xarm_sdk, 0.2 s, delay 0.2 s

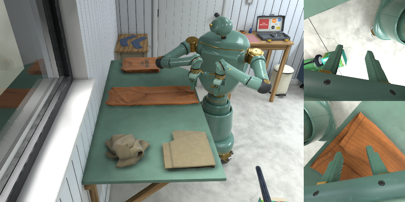R 387 -90 112, 0 1 -100, 100 0 0, 46. L 391 87 116, 1 0 -100, -100 0 -1, 45. Base. Camera 1916 457 1039, -72 -42 -55, -51 86 0
right.set_servo_cartesian([387.1, -89.6, 112.5, 179.8, -0.4, 90.3])
right.set_gripper_position(358)
left.set_servo_cartesian([390.6, 87.5, 116.2, -179.6, -0.2, -90.2])
left.set_gripper_position(350)
base.move(0.0, 0.0, 0.0)

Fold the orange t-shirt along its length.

right.set_servo_cartesian([387.3, -89.1, 112.4, 179.8, -0.4, 90.3])
left.set_servo_cartesian([390.8, 87.9, 116.1, -179.6, -0.2, -90.2])
base.move(6.6, 58.1, -12.6)
